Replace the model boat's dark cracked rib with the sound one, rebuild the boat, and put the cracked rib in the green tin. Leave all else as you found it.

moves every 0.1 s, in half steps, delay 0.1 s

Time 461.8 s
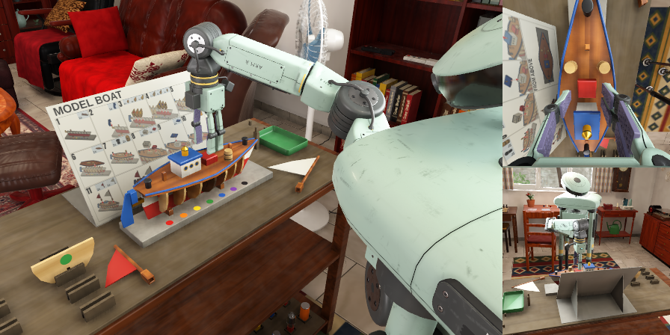C531 R477620478499600500572500430052e557583442

R502526499
R502532499
R500530500
R500526500
R499522498
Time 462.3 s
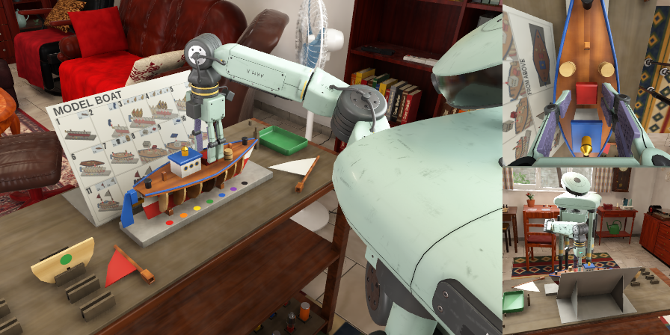C531 R477627478499600500572501430052e558586444

R500512500
R500504500
hold
R500500500500500500479
hold
hold
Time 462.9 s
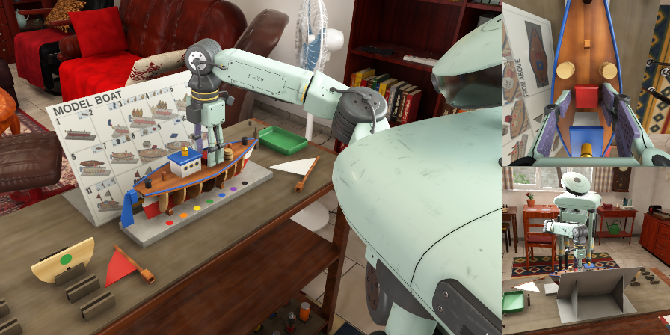C531 R477629478499600500572501430051e559587444

hold
hold
hold
hold
R500500500500500500493
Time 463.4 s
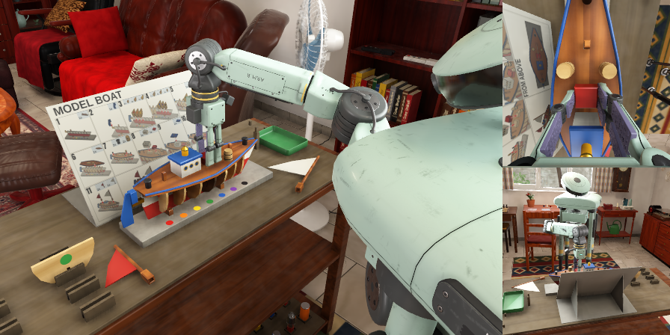C531 R477629478499600500572501430037e559587444

R500496500500500500504
R500478500
R502458499
R513448501
R531448507
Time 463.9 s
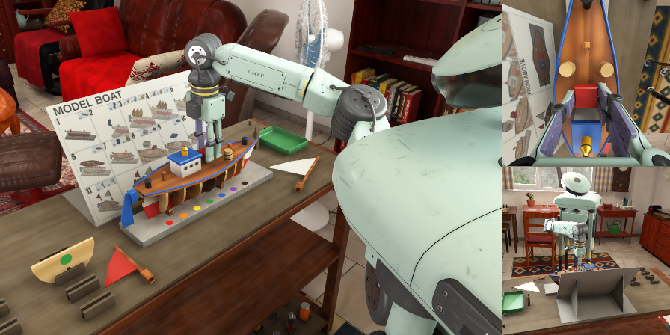C531 R477623478499600500572501430036e558584443

R561468517e545492499
R588490521
R606504527
R612506526
R611508524
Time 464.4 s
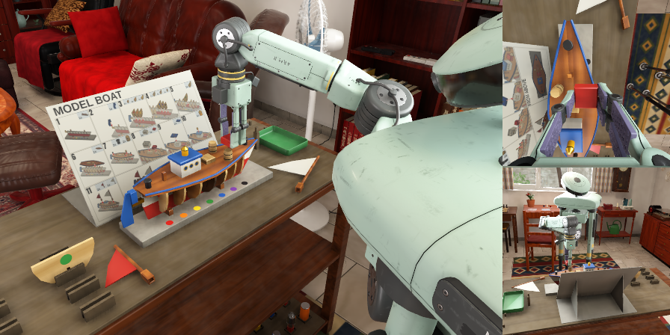C531 R495618482499600501572501430036e573583442

R607514526
R591534522
R571560517
R539586510
R515604505e528556510
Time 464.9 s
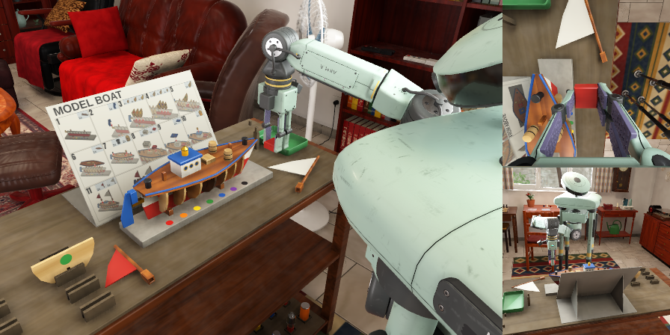C531 R522628488499600500572501430036e596590439

R503612501
R500602500
R500580500
R500556500
R500526500
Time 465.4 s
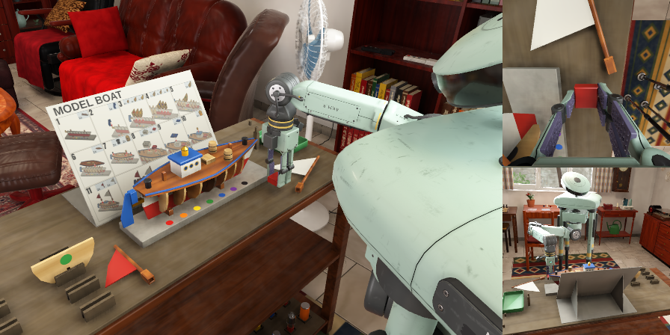C531 R523652489500600500572500430036e600600441

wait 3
R500500500
hold
hold
R500502500
R500506500
R500510500
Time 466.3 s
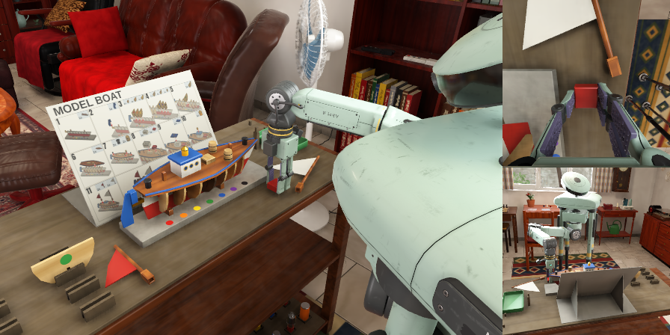C531 R523656489499600500572501430036e600602442

R500512500
R500512500
R500510500
R500500500
hold
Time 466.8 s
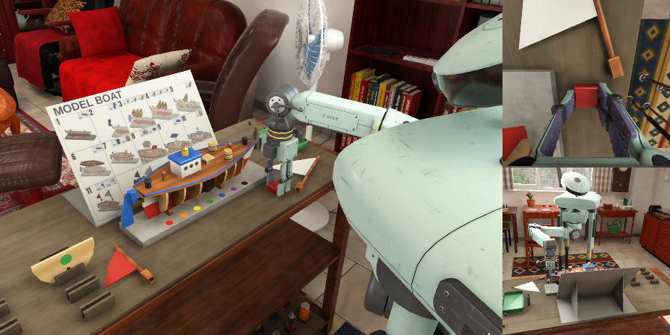C531 R523658489499600500572500430036e600603442

hold
hold
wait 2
R500500500500500500511
hold
hold
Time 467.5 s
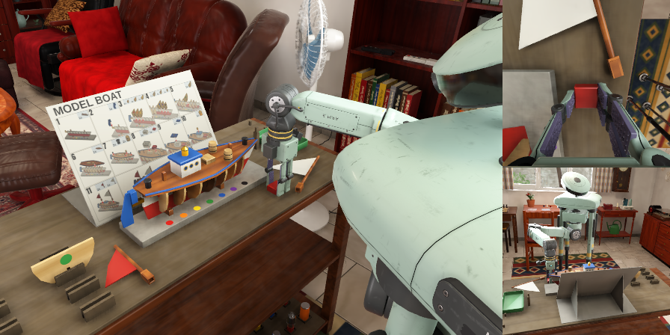C531 R523658489499600500572501430040e600603442

hold
R500494500
R500474500
R500450500
R500422500
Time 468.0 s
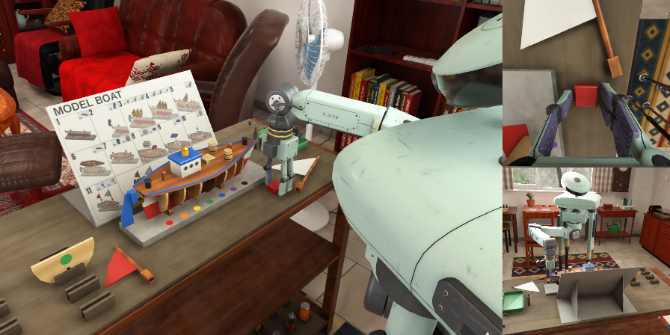C531 R523656489499600500572501430048e600602441

R500404500
R500390500
R493394499
R478402494
R457424489499500498497
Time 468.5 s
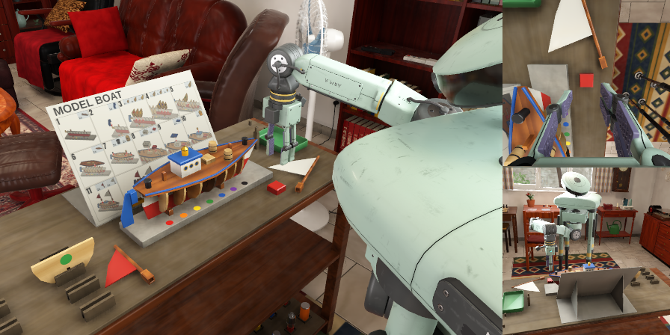C531 R522628488499600500572501430048e594587439

R427450484
R405474478
R394490473
R393494474
R393494476e411502508
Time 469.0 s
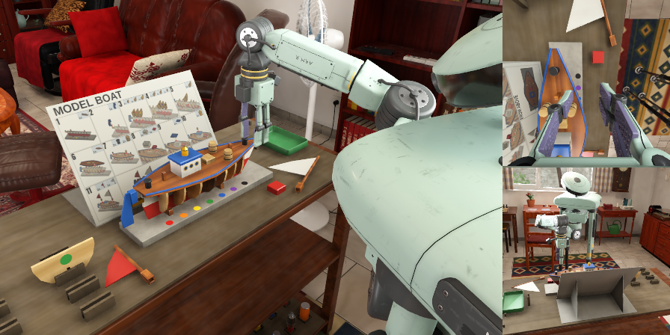C531 R503618484500600500572500430045e578582441

R398496476
R415506480
R436516485
R467528492
R486532497
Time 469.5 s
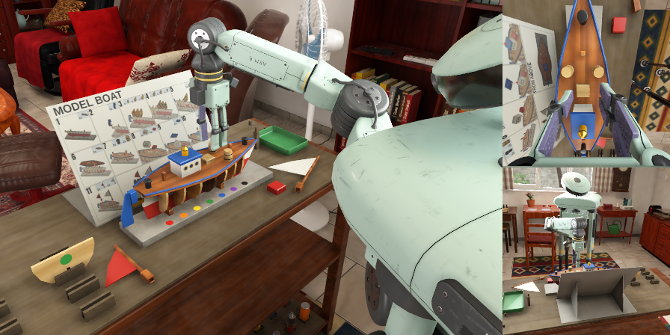C531 R478619478500600500572499430045e556584442

R497522499
hold
hold
hold
hold
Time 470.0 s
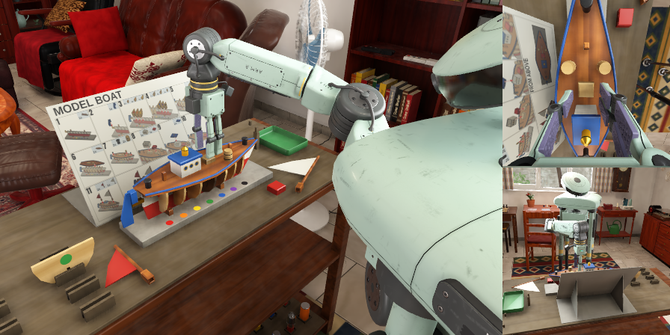C531 R477623478500600500572500430045e557585443

R500514500
R500526500
R501532502
R500526500
R500516500
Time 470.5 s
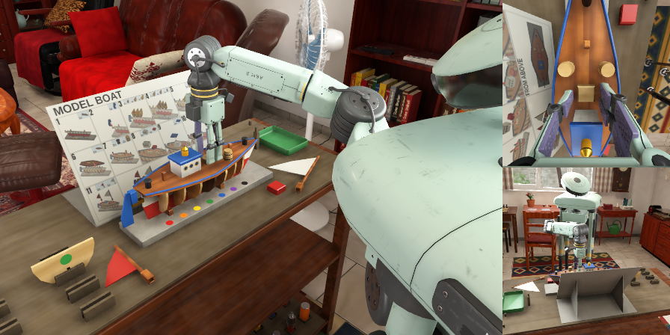C531 R477628478500600500572500430045e558587444

hold
hold
R500500500500500500460
R500500500500500500460
R500500500500500500460
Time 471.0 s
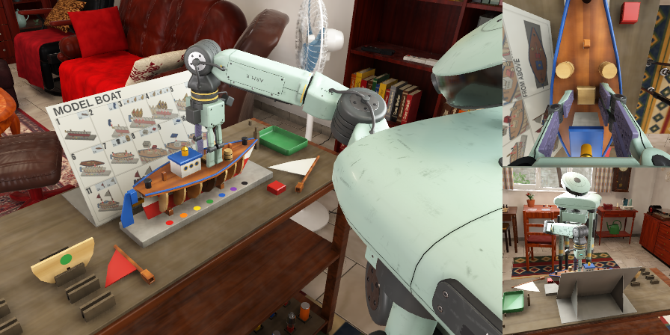C531 R477629478500600500572500430041e559588444

R500500500500500500462
hold
hold
hold
hold
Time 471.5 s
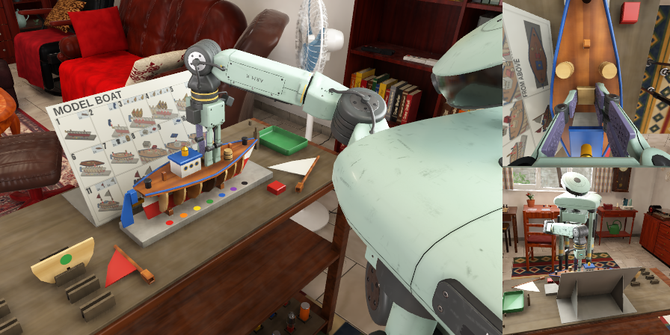C531 R477629478500600500572500430030e559588444

R500498500
R500486500
R500470500
R499458498
R499456498
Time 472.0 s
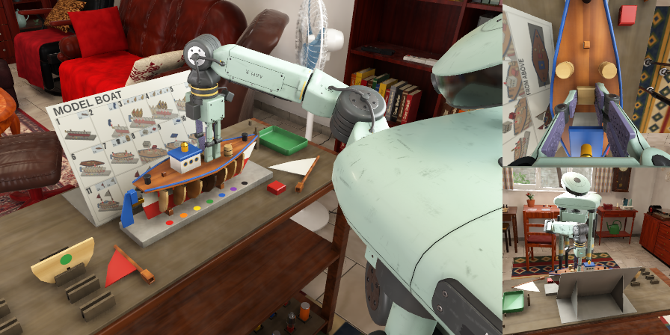C531 R477624478500600500572500430029e557585443

R503458492
R510464481
R521480461
R529494443
R535502426
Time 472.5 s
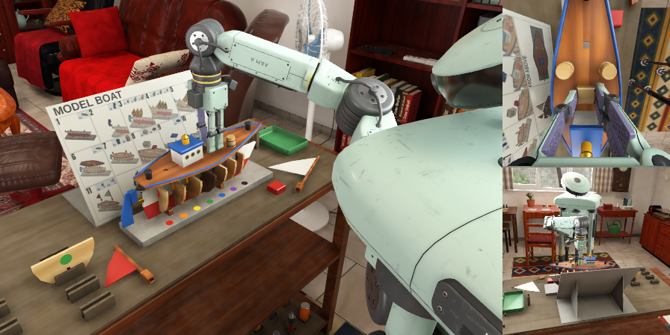C531 R480617472500600501571501430030e560581442

R541504414
R543504414e562496494
R541506419
R533518431
R525534449
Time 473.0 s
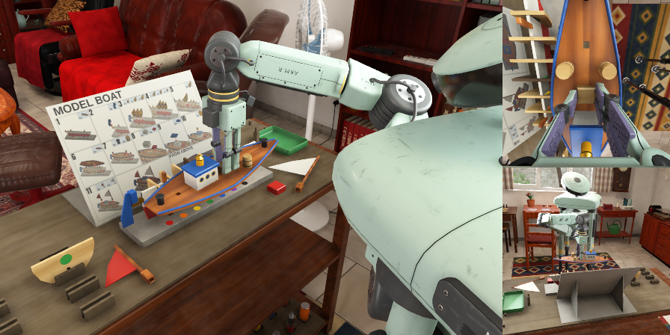C531 R491620449500600501572501430030e579579439

R514558471
R504578490
R499592498
R498592501e507546519
R500588500
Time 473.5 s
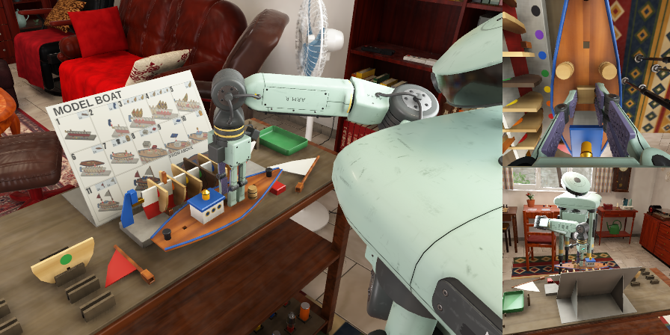C531 R493641445500600500571500430030e583587443

R500576500
R500556500
R498536501
R500518500
hold
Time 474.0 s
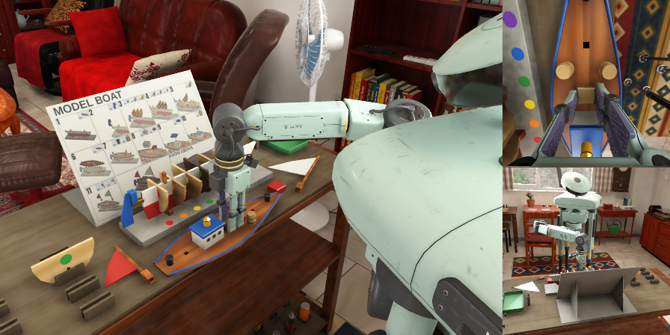C531 R493655445499600499572500430030e583594445

hold
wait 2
R500502500
R500506500
R500510500
R500512500
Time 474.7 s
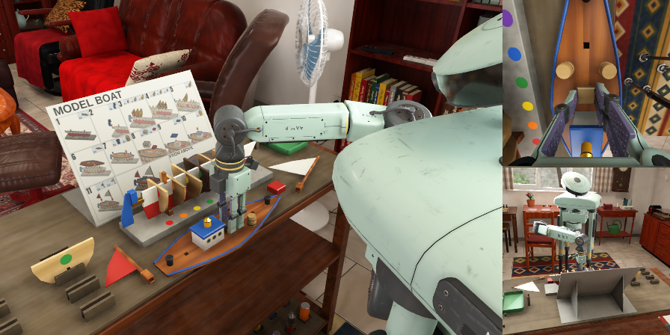C531 R493656445499600499571500430030e584594445

R500512500
R500498500500500500500
hold
hold
hold
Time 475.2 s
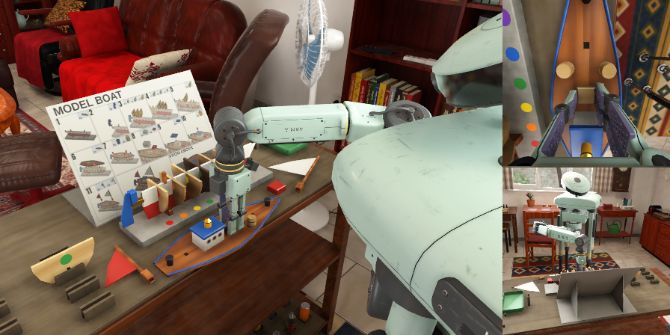C531 R493656445499600499572500430030e584594445

hold
hold
R500500500500500500512
hold
hold
hold
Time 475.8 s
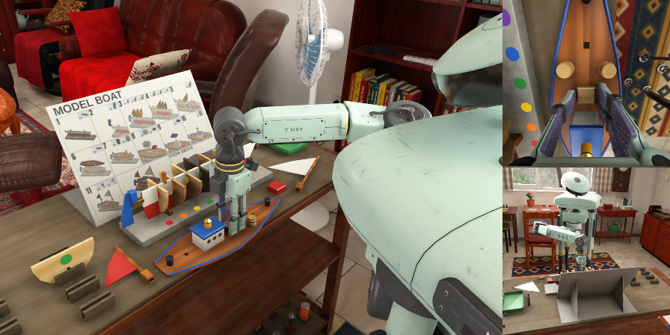C531 R493656445499600499572500430042e583594445

R500498500
R499482498
R500460500
R500432500
R498412501
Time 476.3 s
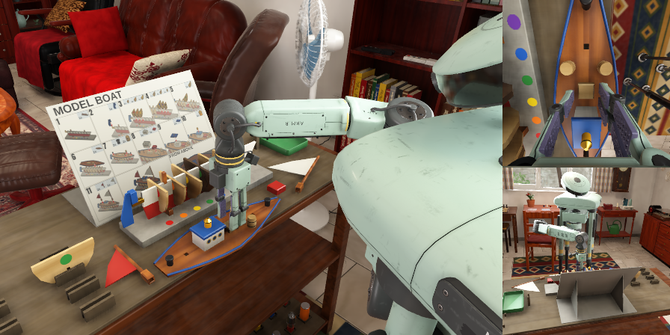C531 R493648445499600499572500430042e583590443

R499402503502496499500
R496398506502490499500
R490412513500474500500e479480496
R487434520499460498479
R483460526499450498500
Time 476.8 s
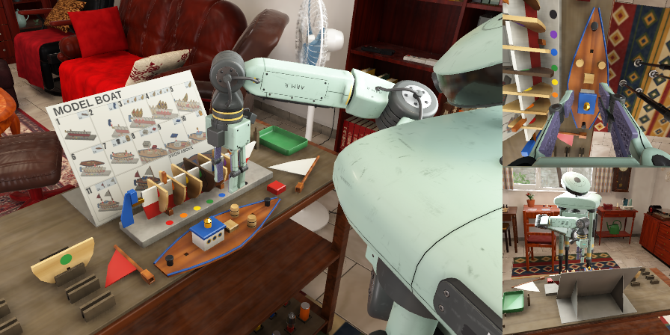C531 R491624448499600500583500444041e579582441

R481478527500446500500
R480490530500444500500
R480494532502444499500
R480496530502444499500
R481494529503444501500
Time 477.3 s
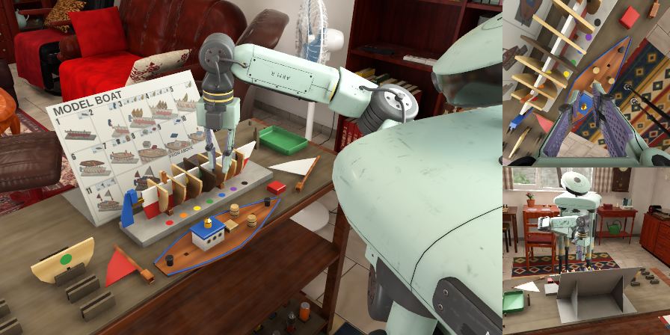C531 R486620455500600500599500487021e573585443

R481494529501444502500
R481494529500444500500
R481494529502446499500
R481498527502444499500
R481510527503444501500e477500501
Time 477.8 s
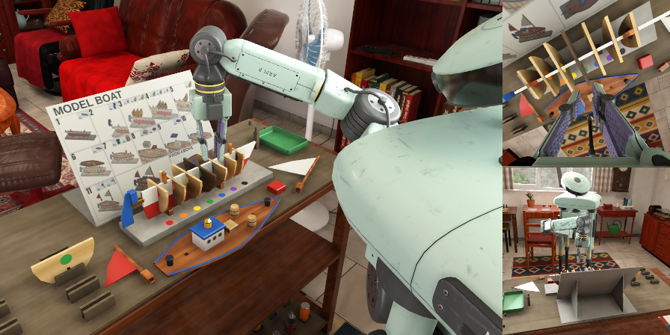C531 R481619463500600500590500543021e563589445

R480524525501446502500e483500500
R484530519500456500500
R489528511500468500500
R494518507503482501500
hold
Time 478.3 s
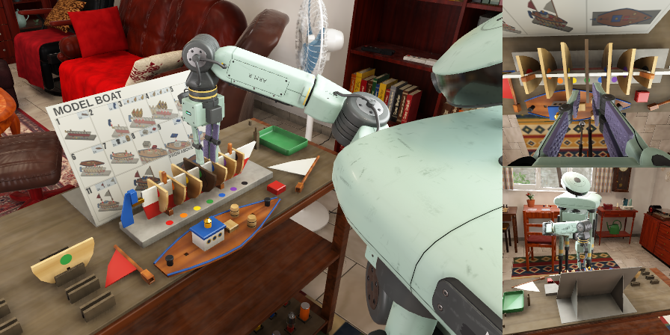C531 R477625468500600500571500571021e560590445

R502502499500500500500
hold
R500500500
hold
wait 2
R503518501
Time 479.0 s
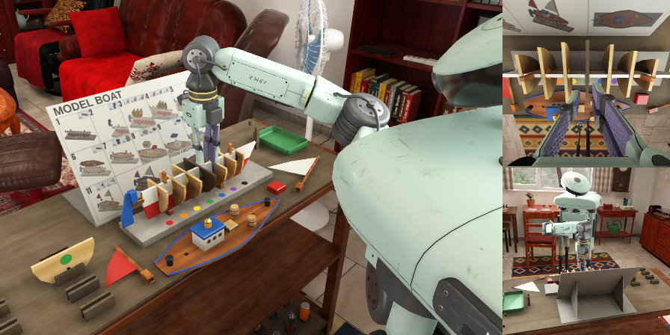C531 R477625468500600500570500572021e561591446

R504536500
R503542501
R500538500
R500532500
R500526500
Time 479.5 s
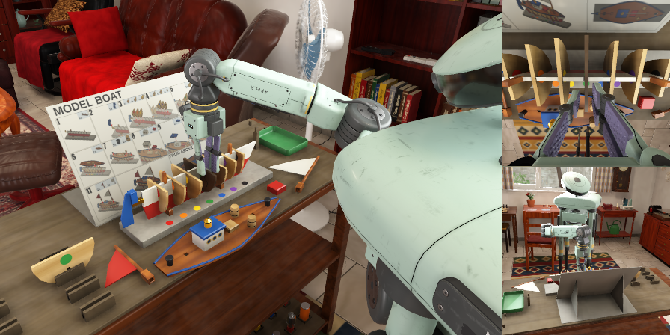C531 R478633468500600500570500572021e563595447

R500516500
hold
hold
R500498500498500501479
hold
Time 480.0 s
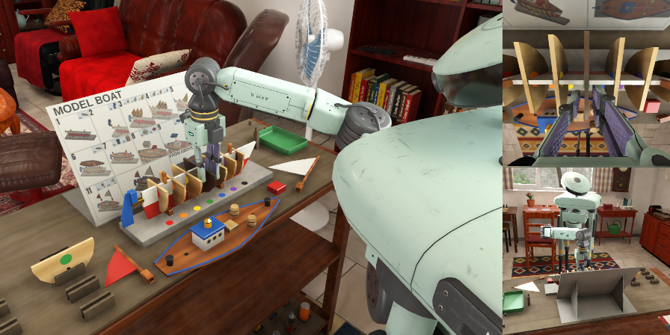C531 R478637468500600500570500572021e563596448

R500500500500500500500
hold
hold
hold
hold
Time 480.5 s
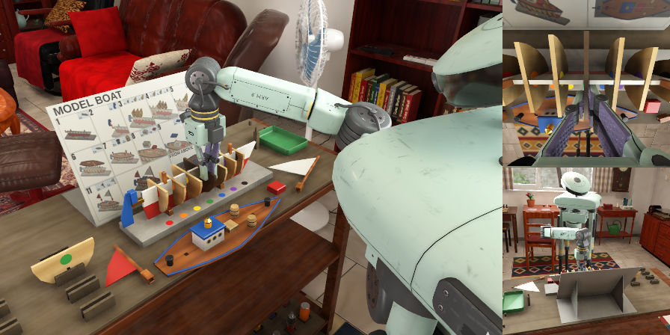C531 R478637468500600500570501572006e563596448

hold
R500496500
R500478500
R500456500
R500436500
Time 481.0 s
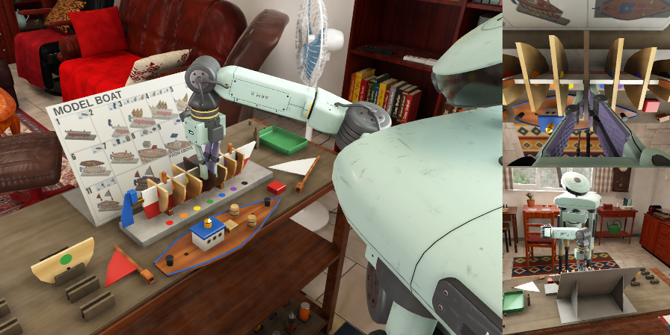C531 R478634468500600500570501571005e563594447

R500426500
R500422500
R500422500
R508428510503500497500
R519438520507498495500
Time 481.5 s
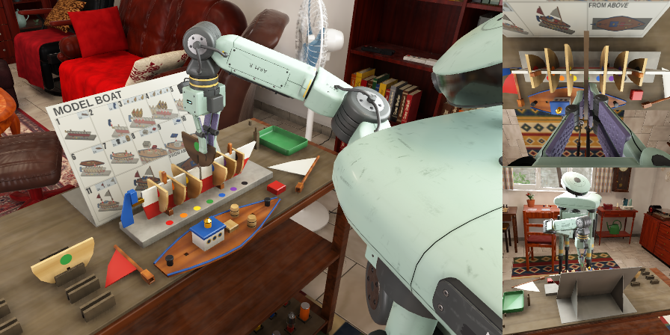C531 R478616468500600500570501572005e559586444

R541466542511496491500
R560492564518494486500
R570506577522494485500
R574510582523494482500
R574510582523494482500
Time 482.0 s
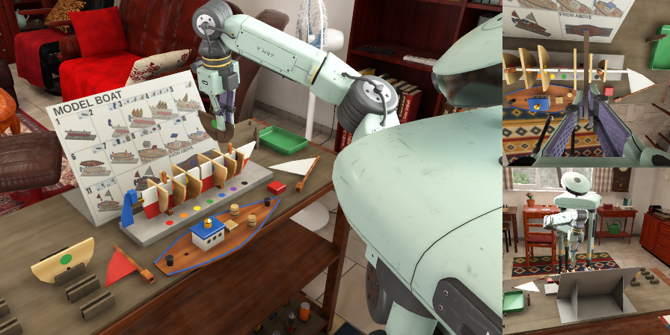C531 R492608483510599514566483573005e564580441

R577510583525492481500
R577510583526492483500
R577510583526492483500
R573510580523492482500
R574512582523492482500e537508500
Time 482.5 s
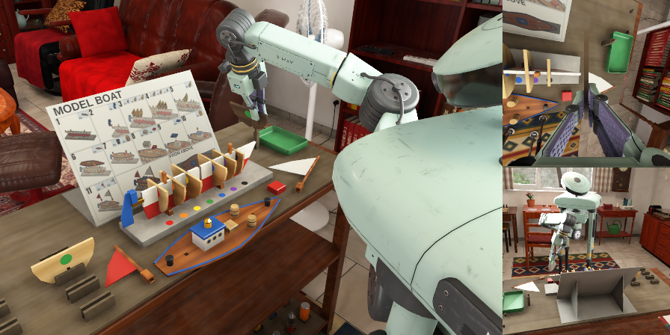C531 R512611505524590536556457571005e574579440

R573514585526492483500e539510500
R570518588526494483500e533514502
R557524589526494483500e520522507
R546534593525492481500e511544517
R530546596523492482500e497550520
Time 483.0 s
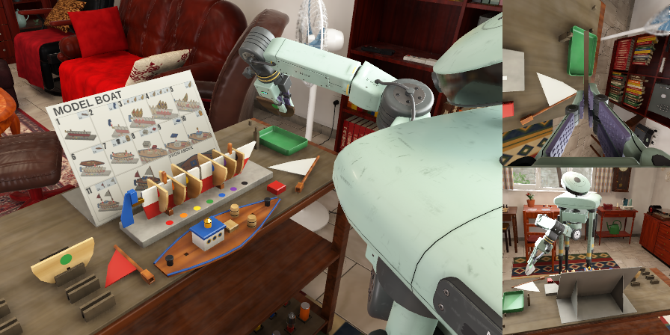C531 R530616529535576555543435562005e580585442

R517554595522492485500e485548521
R507560588521492487500
R503568577519494488500
R498578555514496492500
R497580531509496496500
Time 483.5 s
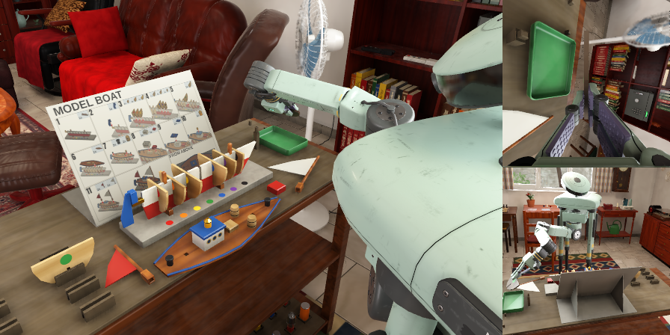C531 R534632552541560569530420552005e574598447

R497566514
R497548503
R497526499
hold
R500502500
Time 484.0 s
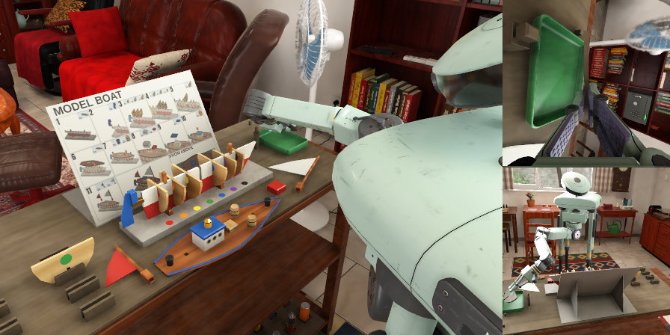C531 R534645554540557571528418550005e575603449

hold
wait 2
R500502500
R497506499
R497510499
R497510499500498500500
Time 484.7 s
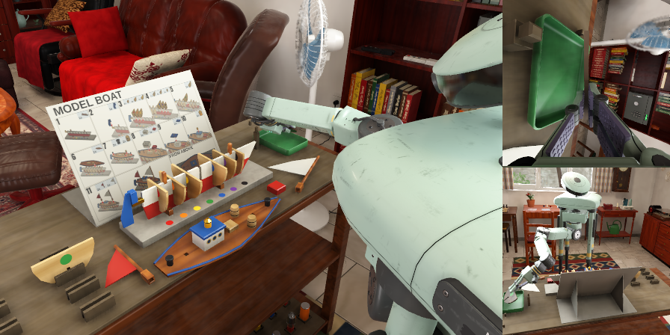C531 R534646554540558571529418550005e575604449

R498510501
R498510501
R498510501
R500510500
R500510500
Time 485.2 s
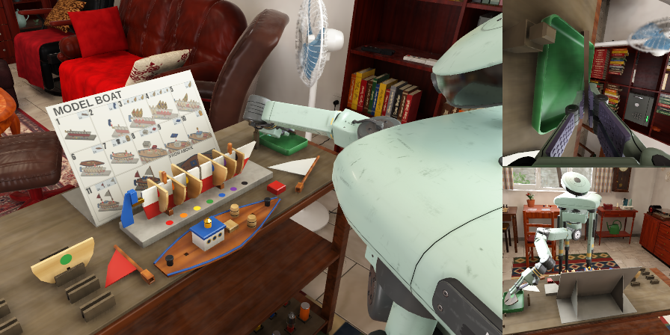C531 R533649554540558571528418550005e575605449

R500512500
R500512500
R500510500
R500510500
R500510500
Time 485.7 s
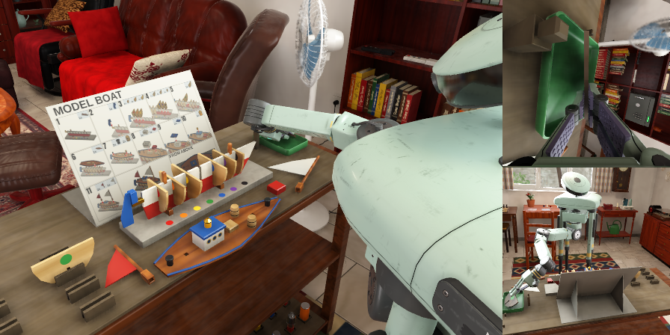C531 R533652554540558571528418550005e575606449

R500510500
R500500500
hold
hold
hold
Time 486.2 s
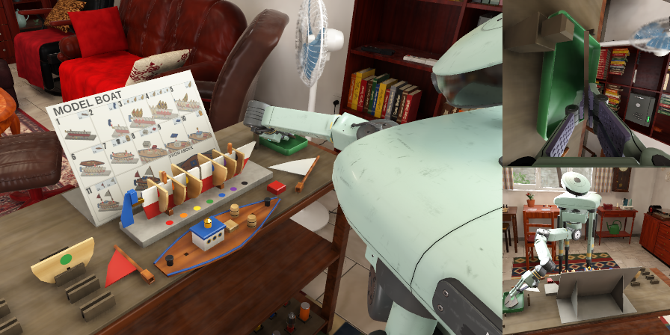C531 R533652554540558571528418550005e575607449

hold
hold
R500500500500500500510
R500500500500500500506
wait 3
R498496494
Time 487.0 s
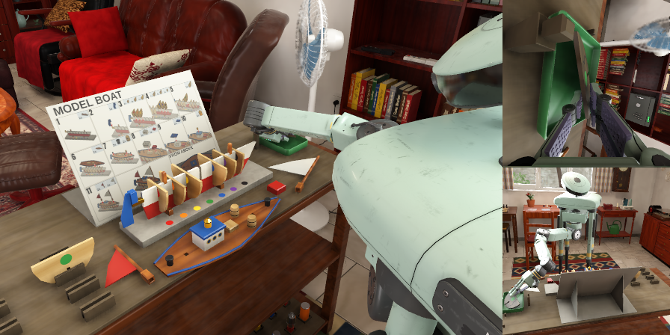C531 R533652554540558571528418550012e575607449

R494490485
R490484480
R487482479
R488476481
R492466486
